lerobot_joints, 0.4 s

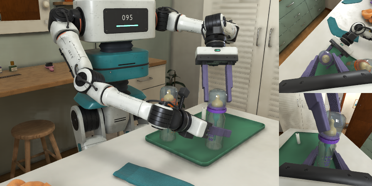R joints 50 0 -35 39 -85 68 -88, 577 106 861, 0 93 -38, 100 0 1, 57. L joints 77 36 -73 99 -112 73 27, 578 85 975, 42 -29 -86, -57 -82 0, 59. Torso joints 373. Base. Camera 1174 -562 1248, -82 49 -29, 52 86 -1
{"right_j1.pos": 49.7, "right_j2.pos": 0.3, "right_j3.pos": -35.1, "right_j4.pos": 39.2, "right_j5.pos": -85.1, "right_j6.pos": 67.9, "right_j7.pos": -88.3, "right_grip.pos": 44, "left_j1.pos": 77.0, "left_j2.pos": 35.8, "left_j3.pos": -72.8, "left_j4.pos": 98.6, "left_j5.pos": -112.4, "left_j6.pos": 73.1, "left_j7.pos": 26.5, "left_grip.pos": 46, "t1.pos": 373.5, "forward.pos": 0.0, "left.pos": 0.0, "turn_left.pos": 0.0}

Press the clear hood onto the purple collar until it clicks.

{"right_j1.pos": 49.9, "right_j2.pos": 0.1, "right_j3.pos": -34.8, "right_j4.pos": 37.9, "right_j5.pos": -84.8, "right_j6.pos": 68.1, "right_j7.pos": -88.9, "right_grip.pos": 38, "left_j1.pos": 74.2, "left_j2.pos": 39.2, "left_j3.pos": -73.4, "left_j4.pos": 103.0, "left_j5.pos": -116.7, "left_j6.pos": 67.0, "left_j7.pos": 28.8, "left_grip.pos": 37, "t1.pos": 375.1, "forward.pos": 0.0, "left.pos": 0.0, "turn_left.pos": 0.0}
